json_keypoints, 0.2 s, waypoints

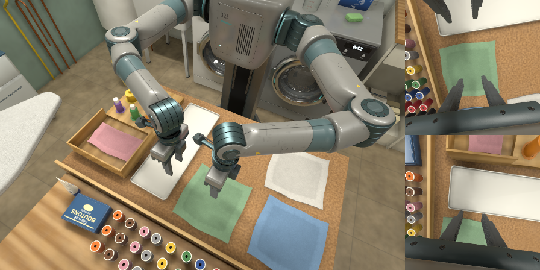R 676 67 906, 2 0 -100, -100 -5 -2, 50. L 665 233 908, 4 0 -100, -100 -6 -4, 50. Base. Camera 921 319 1585, -49 -29 -82, -53 85 2
{"right": {"points": [673.4, 67.5, 1025.7, 711.2, 69.0, 906.6, 641.3, 65.4, 904.9]}, "left": {"points": [660.5, 233.3, 1027.5, 630.1, 231.1, 906.2, 700.0, 235.1, 908.9]}, "base": [0.0, 0.0, 0.000]}

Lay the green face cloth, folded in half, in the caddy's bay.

{"right": {"points": [681.8, 127.2, 1020.5, 717.6, 128.9, 900.8, 647.6, 125.5, 900.3]}, "left": {"points": [670.0, 293.8, 1021.6, 636.3, 291.9, 901.2, 706.2, 295.6, 901.9]}}
